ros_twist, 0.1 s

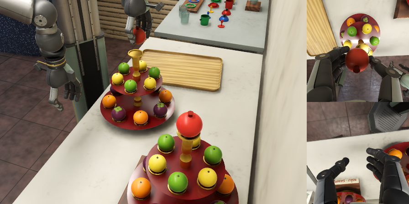R 419 -286 984, -1 0 -100, -54 84 1, 44, tips 0 -31 145, 23 29 146, 0 30 146, -23 29 146. L 418 11 1141, 1 0 -100, 47 -88 0, 50, tips 0 33 145, 23 -29 146, 0 -35 147, -23 -29 146. Base. Camera 1198 -473 1585, -63 45 -63, 58 82 0

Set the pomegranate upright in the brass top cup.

right_twist: {linear: {x: 0.000, y: 0.000, z: 0.000}, angular: {x: 0.00, y: 0.00, z: 0.00}}
right_gripper: {position: 0.044}
right_thumb: {thumb_x: 0.000, thumb_y: 0.000, thumb_z: 0.000}
right_index: {index_x: 0.000, index_y: 0.000, index_z: 0.000}
right_middle: {middle_x: 0.000, middle_y: 0.000, middle_z: 0.000}
right_ring: {ring_x: 0.000, ring_y: 0.000, ring_z: 0.000}
left_twist: {linear: {x: 0.008, y: -0.041, z: -0.011}, angular: {x: 0.00, y: 0.00, z: 0.00}}
left_gripper: {position: 0.036}
left_thumb: {thumb_x: 0.000, thumb_y: 0.000, thumb_z: 0.000}
left_index: {index_x: 0.000, index_y: 0.000, index_z: 0.000}
left_middle: {middle_x: 0.000, middle_y: 0.000, middle_z: 0.000}
left_ring: {ring_x: 0.000, ring_y: 0.000, ring_z: 0.000}
cmd_vel: {linear: {x: 0.000, y: 0.000}, angular: {z: 0.00}}
